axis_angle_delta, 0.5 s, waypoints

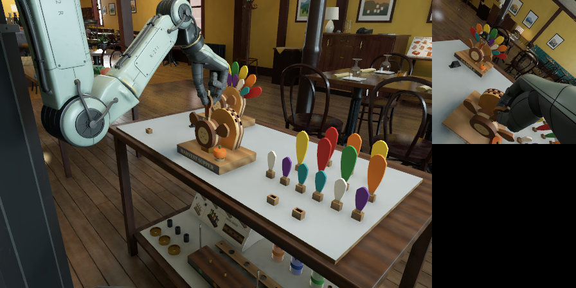R 329 333 213, 1 0 -100, 72 70 1, 3, tips 19 44 148, 31 67 150, 8 65 150, -14 51 67. Base. Camera 370 -538 420, -2 93 -38, 100 2 1

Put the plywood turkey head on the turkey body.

position: 0.0 -0.1 -1.1; gripper: 0.0; thumb: 0.2 1.8 -0.6; index: -0.2 -0.9 -0.4; middle: -0.1 -1.0 -0.5; ring: 0.0 0.0 0.0
base: 0.0 0.0 0.0
